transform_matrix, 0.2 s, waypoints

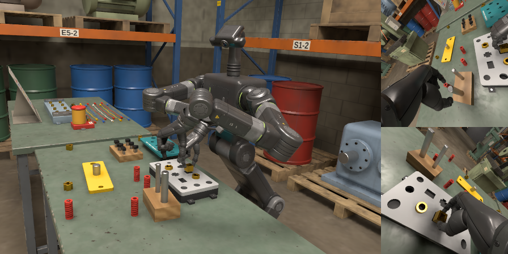R 281 120 78, 0 0 -100, 100 2 0, 14, tips 16 26 124, 15 64 125, 7 45 63, -10 43 56, -22 42 51. L 466 327 215, 0 0 -100, -49 87 0, 26, tips 15 -18 125, 15 -75 125, 7 -43 74, -10 -40 66, -22 -39 59. Base. Camera 903 1186 589, -49 -83 -27, -87 49 5
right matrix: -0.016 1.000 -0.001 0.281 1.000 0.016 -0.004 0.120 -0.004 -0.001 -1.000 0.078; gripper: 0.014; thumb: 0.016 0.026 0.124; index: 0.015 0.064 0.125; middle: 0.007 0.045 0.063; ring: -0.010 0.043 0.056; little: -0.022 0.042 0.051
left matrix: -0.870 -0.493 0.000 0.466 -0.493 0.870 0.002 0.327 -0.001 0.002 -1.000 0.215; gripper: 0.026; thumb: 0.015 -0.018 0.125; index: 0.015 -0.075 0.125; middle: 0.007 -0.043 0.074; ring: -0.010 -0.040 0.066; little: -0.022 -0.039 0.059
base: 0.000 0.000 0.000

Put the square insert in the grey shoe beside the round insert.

right matrix: -0.016 1.000 -0.001 0.283 1.000 0.016 -0.004 0.119 -0.004 -0.001 -1.000 0.072; gripper: 0.000; thumb: 0.017 0.042 0.119; index: 0.018 0.047 0.119; middle: 0.007 0.044 0.064; little: -0.021 0.040 0.052
left matrix: -0.870 -0.493 -0.001 0.466 -0.493 0.870 0.002 0.326 -0.001 0.002 -1.000 0.215; thumb: 0.015 -0.017 0.125; ring: -0.010 -0.040 0.065; little: -0.021 -0.039 0.059
base: 0.000 0.001 0.000
